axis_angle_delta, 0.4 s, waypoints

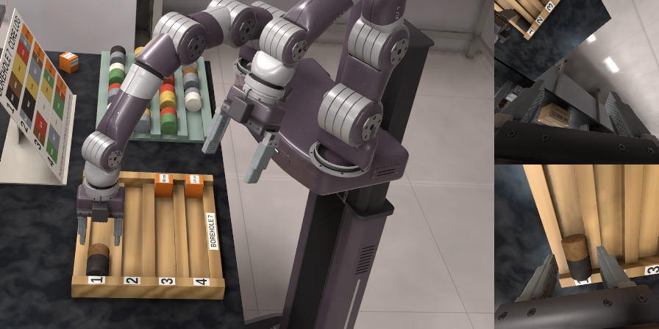R 525 42 939, 1 1 -100, -94 35 0, 61. L 379 300 1293, 37 13 -92, -32 95 0, 94. Base. Camera 922 1259 2080, -42 -70 -58, -89 43 13

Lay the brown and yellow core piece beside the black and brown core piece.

right position: -5.3 -10.6 1.3; rotation: 0.00 0.02 -1.00 20.9
left position: 0.0 -0.1 0.0; rotation: 0.51 -0.86 0.07 0.1
base: 0.0 0.0 0.0
